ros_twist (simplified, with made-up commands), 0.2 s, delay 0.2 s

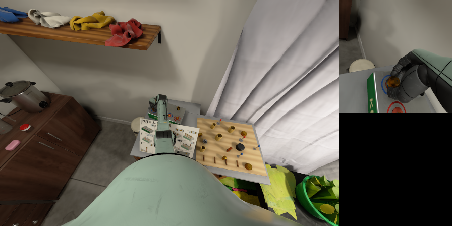R 788 107 882, 0 1 -100, 90 44 0, 31, tips 20 31 148, 31 81 150, 8 82 150, -13 49 76. Base. Camera 104 29 1727, 60 -6 -80, -7 -100 2

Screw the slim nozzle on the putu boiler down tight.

twist: {linear: {x: 0.000, y: 0.000, z: -0.002}, angular: {x: -0.03, y: 0.01, z: -1.02}}
gripper: {position: 0.016}
thumb: {thumb_x: 0.000, thumb_y: 0.000, thumb_z: 0.000}
index: {index_x: 0.000, index_y: 0.000, index_z: 0.000}
middle: {middle_x: 0.000, middle_y: 0.000, middle_z: 0.000}
ring: {ring_x: 0.000, ring_y: 0.000, ring_z: -0.005}
cmd_vel: {linear: {x: 0.000, y: 0.000}, angular: {z: 0.00}}
